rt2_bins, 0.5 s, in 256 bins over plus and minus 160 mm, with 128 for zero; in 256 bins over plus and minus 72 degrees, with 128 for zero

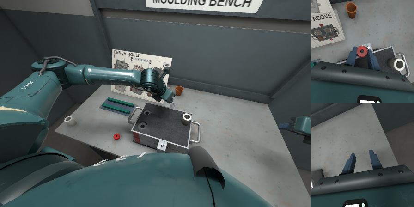R 460 -382 213, 57 -9 -82, -15 -99 1, 40. L 502 93 181, 50 -26 -83, -47 -88 -1, 30. Base. Camera 104 26 582, 63 22 -74, 33 -95 0

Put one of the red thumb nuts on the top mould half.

0 128 128 128 128 128 128 163 137 107 118 128 128 126 255 128 128 128
